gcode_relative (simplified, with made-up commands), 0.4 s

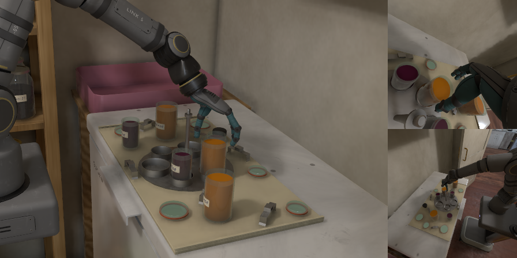R 536 -17 117, 0 0 -100, 75 -66 0, 73, tips 12 -4 104, 18 82 106, 4 82 105. Base. Camera 71 -927 562, 38 84 -39, 92 -39 5

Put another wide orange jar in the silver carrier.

G91 G1 X-31.9 Y-79.1 Z20.9 A-0.1 B-0.2 C-2.5 S73.8
